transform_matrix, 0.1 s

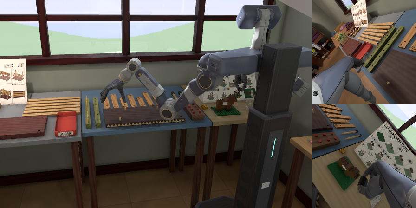R 373 -216 167, -10 -3 -99, 98 17 -11, 15, tips 15 26 124, 15 67 125, 6 45 63, -10 43 56, -22 42 50. L 434 580 166, 0 0 -100, -50 -87 0, 96, tips 15 12 123, 21 -106 124, 4 -106 125, -13 -107 122, -28 -104 102. Base. Camera -1062 970 804, 85 -36 -39, -38 -92 3
right matrix: -0.177 0.979 -0.104 0.373 0.984 0.175 -0.028 -0.216 -0.009 -0.107 -0.994 0.167; gripper: 0.015; thumb: 0.015 0.026 0.124; index: 0.015 0.067 0.125; middle: 0.006 0.045 0.063; ring: -0.010 0.043 0.056; little: -0.022 0.042 0.050
left matrix: 0.866 -0.500 0.000 0.434 -0.500 -0.866 -0.004 0.580 0.002 0.003 -1.000 0.166; gripper: 0.096; thumb: 0.015 0.012 0.123; index: 0.021 -0.106 0.124; middle: 0.004 -0.106 0.125; ring: -0.013 -0.107 0.122; little: -0.028 -0.104 0.102
base: 0.000 0.000 0.000

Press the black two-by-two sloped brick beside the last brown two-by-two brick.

right matrix: 0.032 0.994 -0.100 0.391 0.999 -0.032 -0.003 -0.214 -0.006 -0.100 -0.995 0.184; gripper: 0.000; thumb: 0.017 0.049 0.117; index: 0.019 0.045 0.117; middle: 0.006 0.045 0.062; ring: -0.010 0.043 0.055; little: -0.021 0.041 0.051
left matrix: 0.866 -0.500 0.000 0.433 -0.500 -0.866 -0.005 0.580 0.002 0.004 -1.000 0.167
